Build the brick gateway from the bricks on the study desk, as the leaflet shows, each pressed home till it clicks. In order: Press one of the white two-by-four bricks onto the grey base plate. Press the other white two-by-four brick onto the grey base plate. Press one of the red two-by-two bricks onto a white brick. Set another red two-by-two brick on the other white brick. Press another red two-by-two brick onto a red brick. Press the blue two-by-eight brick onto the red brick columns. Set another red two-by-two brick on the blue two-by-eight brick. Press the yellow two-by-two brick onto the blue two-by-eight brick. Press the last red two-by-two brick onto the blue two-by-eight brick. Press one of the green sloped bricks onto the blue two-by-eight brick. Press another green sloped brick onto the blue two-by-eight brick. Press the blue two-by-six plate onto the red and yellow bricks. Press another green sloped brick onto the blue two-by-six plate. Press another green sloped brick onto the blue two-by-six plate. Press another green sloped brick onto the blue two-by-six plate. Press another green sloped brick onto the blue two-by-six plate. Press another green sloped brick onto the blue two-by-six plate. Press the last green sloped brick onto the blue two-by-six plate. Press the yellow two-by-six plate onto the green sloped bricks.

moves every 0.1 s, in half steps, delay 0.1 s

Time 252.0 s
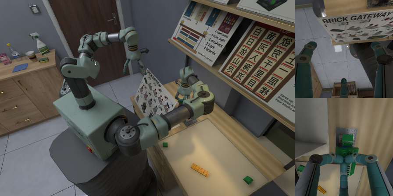C543 R544699447499600501600501498004t500490633i509505633m492505632e548630376 L466650481500600500575500434142t500582647i571459647m429459647e397601489

R497504497
R498504499
hold
hold
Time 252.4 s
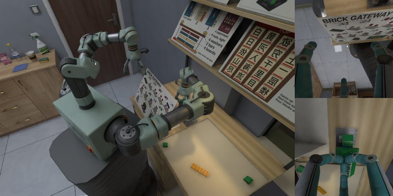C543 R544700447499600502600501498004t500490633i509505633m492505632e548631375 L466650481500600500575500434142t500582647i571459647m429459647e397601489

Rt500505497i494495496m505498497
Rt500506496i494495495m506498496
Ri494494495m506497496
hold
Rt500503498i497497498m503499498
R499498497t500501500i499500500m501500500
Rt500498500i501501500m499501500
Rt500497500i503502500m497502500
R499494497t500495500i504502500m496502500
R497486497i504502500m496502500
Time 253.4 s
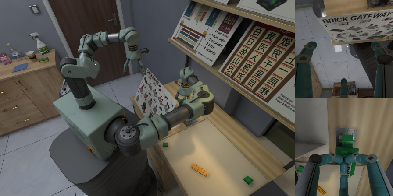C543 R544700447499600501600501498006t500489633i510506633m491505632e548631376 L466650481500600500575500434142t500582647i571459647m429459647e397601489

R497482497
hold
hold
Ri500500499
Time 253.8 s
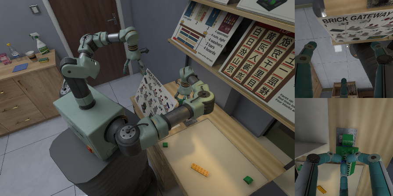C543 R544699446499600501600501498014t500485633i513508633m487507632e548630375 L466649481500600500575500434142t500582647i571459647m429459647e397601490

hold
hold
R495496507498500499500t500505500i496497500m504498500
R493498512
R493498512t500505500i496497500m504498500
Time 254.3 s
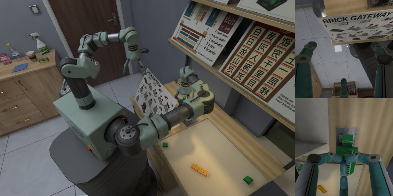C543 R544698447499600501600501498010t500488633i512507633m489507633e548630376 L466649481500600500575500434142t500582647i571459647m429459647e397601489

R495498507499500497500t500505500i496497500m504497500
R497502501t500505500i496498500m504497500
R499508497t500505500i495498500m504497500
R499514497t500503498i497498498m503498498
